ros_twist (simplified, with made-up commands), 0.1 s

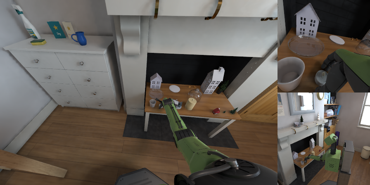R 633 -368 18, 21 18 -96, 66 -75 0, 53, tips 15 13 125, 24 81 126, 6 81 125, -10 40 66. Base. Head -14 45. Camera 129 -20 759, 69 -17 -70, -25 -97 0

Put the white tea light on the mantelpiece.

twist: {linear: {x: 0.000, y: 0.000, z: 0.000}, angular: {x: 0.00, y: 0.00, z: 0.00}}
gripper: {position: 0.045}
thumb: {thumb_x: 0.000, thumb_y: 0.017, thumb_z: 0.000}
index: {index_x: 0.000, index_y: -0.025, index_z: 0.000}
middle: {middle_x: 0.000, middle_y: -0.024, middle_z: 0.000}
ring: {ring_x: 0.000, ring_y: 0.000, ring_z: 0.000}
cmd_vel: {linear: {x: 0.000, y: 0.000}, angular: {z: 0.00}}
head: {pan: 0.00, tilt: 0.00}
